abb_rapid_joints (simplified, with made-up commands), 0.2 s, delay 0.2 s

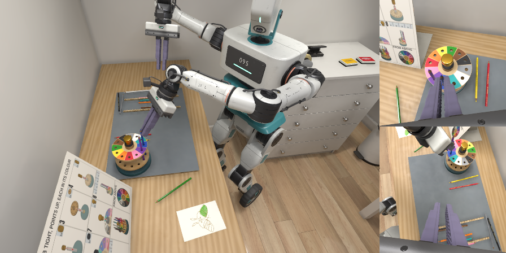R joints 123 58 -84 111 -67 93 -162, 423 -208 1158, 29 24 -93, 65 -76 1, 13. L joints 99 6 -90 75 69 -77 63, 620 -48 1023, 55 -10 -83, -17 -99 0, 7. Torso joints 344. Base. Camera 854 503 1640, -45 -54 -71, -78 63 2
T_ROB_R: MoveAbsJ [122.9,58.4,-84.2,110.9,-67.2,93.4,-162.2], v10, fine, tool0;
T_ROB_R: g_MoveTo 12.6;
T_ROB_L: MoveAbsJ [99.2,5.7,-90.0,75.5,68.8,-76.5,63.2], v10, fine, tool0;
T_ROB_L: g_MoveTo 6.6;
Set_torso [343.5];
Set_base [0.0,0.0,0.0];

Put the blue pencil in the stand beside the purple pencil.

T_ROB_L: MoveAbsJ [99.0,5.7,-90.1,75.6,68.5,-76.3,63.4], v10, fine, tool0;
T_ROB_L: g_MoveTo 21.6;
Set_base [-0.1,0.0,0.0];
